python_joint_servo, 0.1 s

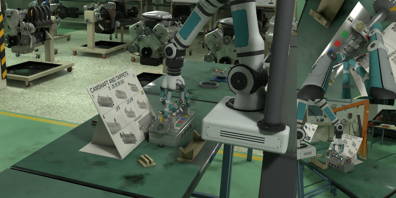R joints 20 5 137 0 38 -7, 391 -119 128, 1 0 -100, 98 -22 1, 10, tips 0 -12 146, 95 -30 144, 7 11 146, -8 10 146, -89 -29 145. Torso joints 658. Base. Camera -186 1495 674, 38 -88 -29, -92 -40 3
arm.servo_j([0.349, 0.087, 2.388, 0.005, 0.660, -0.130])
arm.gripper.move(0.010)
arm.move_thumb(0.000, -0.012, 0.146)
arm.move_index(0.095, -0.030, 0.144)
arm.move_middle(0.007, 0.011, 0.146)
arm.move_ring(-0.008, 0.010, 0.146)
arm.move_little(-0.089, -0.029, 0.145)
torso.move(0.658)
base.move(0.000, 0.000, 0.000)

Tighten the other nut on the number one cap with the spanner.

arm.servo_j([0.366, 0.088, 2.379, 0.002, 0.670, -0.147])
arm.gripper.move(0.007)
arm.move_thumb(0.001, 0.013, 0.127)
arm.move_index(0.100, -0.032, 0.140)
arm.move_middle(0.001, -0.011, 0.132)
arm.move_ring(-0.004, -0.009, 0.135)
